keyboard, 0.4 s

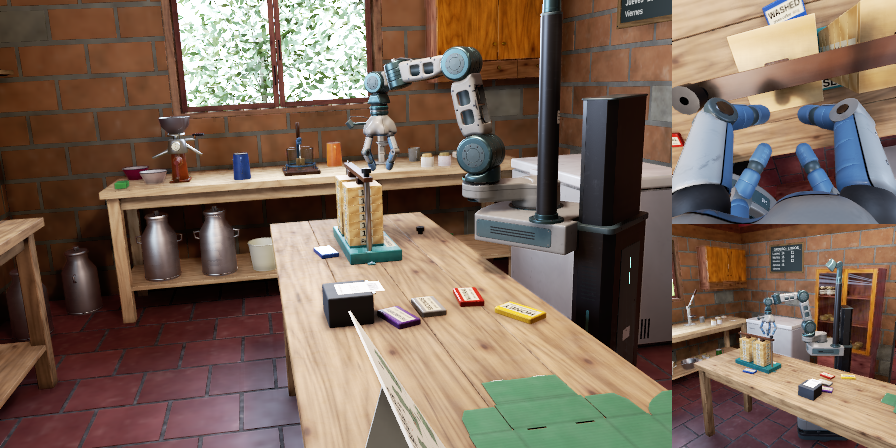R 134 265 1990, 0 100 0, 76 0 65, 52, tips 0 -36 158, 35 0 158, 0 35 157, -36 0 158. Base. Camera 567, -1 22 97, 100 5 0

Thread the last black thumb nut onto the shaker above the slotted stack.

> d40 f49 w61 q16
